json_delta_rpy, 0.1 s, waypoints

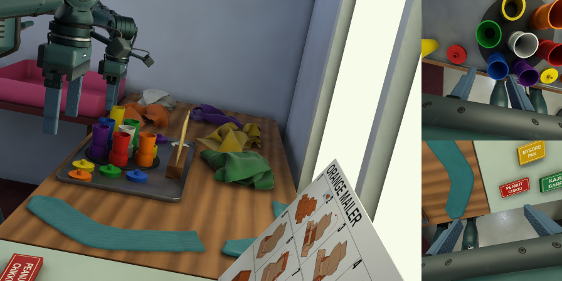R 378 -381 1033, 0 0 -100, 0 -100 0, 110. L 345 255 915, 0 0 -100, 2 -100 0, 55. Base. Camera 610 -1282 1292, 2 96 -27, 98 3 18

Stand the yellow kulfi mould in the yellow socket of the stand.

{"right": {"position": {"x": 0.7, "y": 0.6, "z": 0.1}}, "left": {"position": {"x": -3.1, "y": 86.1, "z": 4.9}, "rotation": {"roll": -0.4, "pitch": 0.6, "yaw": -0.4}}, "base": {"forward": -0.1, "left": 0.0, "turn_left": 0.0}}
